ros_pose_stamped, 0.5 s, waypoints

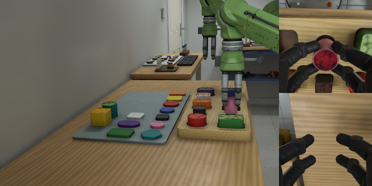R 342 -459 138, 0 0 -100, -1 100 0, 31, tips 18 -24 147, 18 24 146, -18 24 146, -18 -24 146. L 241 96 79, 0 0 -100, 0 100 0, 16, tips 19 16 146, 18 -16 146, -18 -16 146, -18 16 145. Base. Camera 244 1045 342, 28 -93 -24, -96 -27 -5
right_pose: {position: {x: 0.3418, y: -0.4585, z: 0.1384}, orientation: {x: -0.003, y: 1.000, z: 0.000, w: 0.002}}
right_gripper: {position: 0.0315}
right_thumb: {thumb_x: 0.0181, thumb_y: -0.0238, thumb_z: 0.1467}
right_index: {index_x: 0.0184, index_y: 0.0237, index_z: 0.1465}
right_middle: {middle_x: -0.0184, middle_y: 0.0241, middle_z: 0.1465}
right_ring: {ring_x: -0.0184, ring_y: -0.0239, ring_z: 0.1463}
left_pose: {position: {x: 0.2412, y: 0.0959, z: 0.0786}, orientation: {x: 0.000, y: 1.000, z: 0.002, w: 0.001}}
left_gripper: {position: 0.0159}
left_thumb: {thumb_x: 0.0186, thumb_y: 0.0157, thumb_z: 0.1456}
left_index: {index_x: 0.0184, index_y: -0.0161, index_z: 0.1457}
left_middle: {middle_x: -0.0184, middle_y: -0.0155, middle_z: 0.1456}
left_ring: {ring_x: -0.0184, ring_y: 0.0157, ring_z: 0.1454}
base: {forward: 0.0000, left: 0.0000, turn_left: 0.000}

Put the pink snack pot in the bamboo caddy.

right_pose: {position: {x: 0.3423, y: -0.4583, z: 0.1386}, orientation: {x: -0.003, y: 1.000, z: 0.000, w: 0.002}}
right_gripper: {position: 0.0320}
right_thumb: {thumb_x: 0.0185, thumb_y: -0.0234, thumb_z: 0.1468}
right_index: {index_x: 0.0184, index_y: 0.0240, index_z: 0.1463}
right_middle: {middle_x: -0.0184, middle_y: 0.0233, middle_z: 0.1462}
right_ring: {ring_x: -0.0184, ring_y: -0.0240, ring_z: 0.1462}
left_pose: {position: {x: 0.2396, y: 0.0957, z: 0.0472}, orientation: {x: 0.004, y: 1.000, z: 0.001, w: 0.000}}
left_gripper: {position: 0.0213}
left_thumb: {thumb_x: 0.0189, thumb_y: 0.0183, thumb_z: 0.1458}
left_index: {index_x: 0.0184, index_y: -0.0195, index_z: 0.1462}
left_middle: {middle_x: -0.0184, middle_y: -0.0180, middle_z: 0.1457}
left_ring: {ring_x: -0.0184, ring_y: 0.0190, ring_z: 0.1459}
base: {forward: 0.0005, left: -0.0003, turn_left: 0.000}
